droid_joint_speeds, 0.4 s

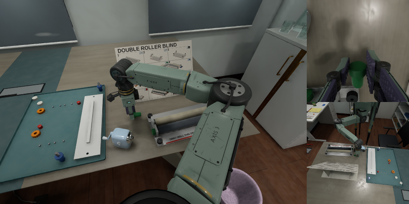R joints 37 96 -92 106 -86 88 -38, 701 125 800, 1 -2 -100, 96 27 0, 28. Torso joints 610. Base. Head 2 45. Camera 237 3 1343, 71 2 -70, 3 -100 0

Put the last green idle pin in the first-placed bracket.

[0.24, 0.15, -0.01, 0.52, -0.04, 0.09, 0.14, 0.99, 0.000, 0.000, 0.000, 0.000, 0.00, 0.00]
